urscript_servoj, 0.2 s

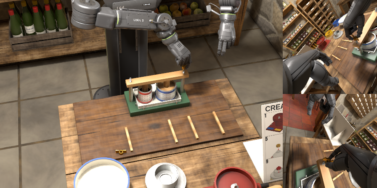R joints 102 9 -106 108 60 -55 73, 436 129 198, -1 2 -100, 76 65 0, 0, tips 13 38 104, 13 63 105, 5 38 53, -8 36 47, -18 35 43. L joints 115 89 -113 133 75 -58 29, 424 295 237, 0 0 -100, -94 33 0, 44, tips 12 -11 105, 20 -68 106, 5 -68 105, -8 -34 55, -18 -33 49. Torso joints 683. Base. Camera 1569 -291 1258, -68 15 -72, 22 98 0
servoj([1.7766, 0.1527, -1.8586, 1.8808, 1.0512, -0.9564, 1.2754]) # right
rq_move(255) # right
set_thumb([0.013, 0.038, 0.104]) # right
set_index([0.013, 0.063, 0.105]) # right
set_middle([0.005, 0.038, 0.053]) # right
set_ring([-0.008, 0.036, 0.047]) # right
set_little([-0.018, 0.035, 0.043]) # right
servoj([2.0089, 1.5542, -1.9654, 2.3155, 1.3104, -1.0187, 0.5019]) # left
rq_move(116) # left
set_thumb([0.012, -0.011, 0.105]) # left
set_index([0.020, -0.068, 0.106]) # left
set_middle([0.005, -0.068, 0.105]) # left
set_ring([-0.008, -0.034, 0.055]) # left
set_little([-0.018, -0.033, 0.049]) # left
set_torso([0.683])
set_base([0.000, 0.000, 0.0000])

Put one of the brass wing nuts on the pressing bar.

servoj([1.7663, 0.1483, -1.8660, 1.8793, 1.0224, -0.9553, 1.2888]) # right
set_thumb([0.014, 0.048, 0.100]) # right
set_index([0.014, 0.053, 0.103]) # right
set_ring([-0.009, 0.035, 0.047]) # right
set_little([-0.018, 0.035, 0.044]) # right
set_index([0.020, -0.068, 0.105]) # left
set_ring([-0.008, -0.034, 0.056]) # left
